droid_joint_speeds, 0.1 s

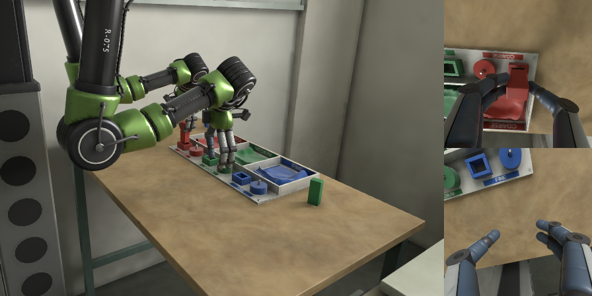R joints 2 -19 130 40 -101 110, 341 -159 137, 0 0 -100, -17 -99 0, 60, tips 0 -39 145, 12 38 147, -12 38 146. L joints -8 3 103 -41 -105 -95, 476 237 94, 0 -1 -100, 3 100 -1, 26, tips 0 22 145, 12 -22 146, -12 -21 146. Torso joints 696. Base. Camera -203 -893 513, 56 75 -35, 81 -59 4

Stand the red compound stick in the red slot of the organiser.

[0.00, 0.00, 0.00, 0.00, 0.00, 0.00, 0.52, 0.000, 0.000, 0.000, 0.000, 0.000, 0.000, 0.000, 0.000, 0.000, -0.01, -0.01, -0.14, 0.02, 0.11, 0.11, 0.91, 0.000, 0.000, 0.000, 0.000, 0.000, 0.000, 0.000, 0.000, 0.000, 0.000, 0.000, 0.000, 0.00]
